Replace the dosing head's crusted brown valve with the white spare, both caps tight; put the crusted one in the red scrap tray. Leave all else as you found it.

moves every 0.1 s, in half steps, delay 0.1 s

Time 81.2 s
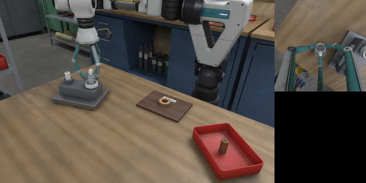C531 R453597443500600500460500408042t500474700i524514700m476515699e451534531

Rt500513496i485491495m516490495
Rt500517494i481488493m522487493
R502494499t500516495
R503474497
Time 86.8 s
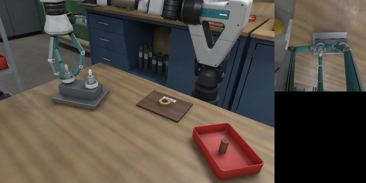C531 R438581415500600500558500419037t500476699i522512699m478513698e446523502

R505498497498596499500
R503498497498552499500
R503498497
Ri473487490m527485490
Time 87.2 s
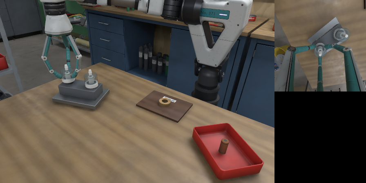C531 R438581415500600500509500400037t500475699i521512698m478512698e446523502

hold
R502498501500500500500
hold
hold
hold
R502498501500500500500
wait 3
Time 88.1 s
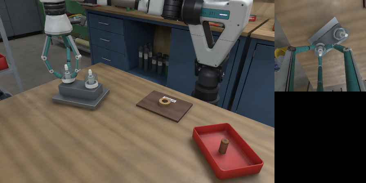C531 R438581415501600500507500400037t500476699i521512699m478512698e446523502

hold
hold
Rt500522493i473486490m527485490
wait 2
R503498497500496500500t500512497i485492496m515491496
R503498495499490502500t500501500i498499500m501499500
R503498495499480502500t500499500i501500500m499500500
R503498497499472502500t500499500i501501500m499501500
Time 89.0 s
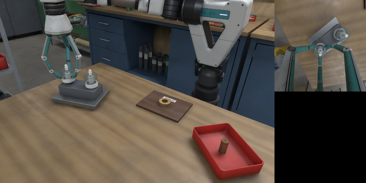C531 R438581415500600500510500401040t500474699i522513699m477512699e446523502

R503498497500450500500t500499500i502501500m499502500
R502498499500424500500t500499500i502501500m498502500
R504498499500392500500t500496500i504502500m497502500
R504498501500370500500t500496499m497502500
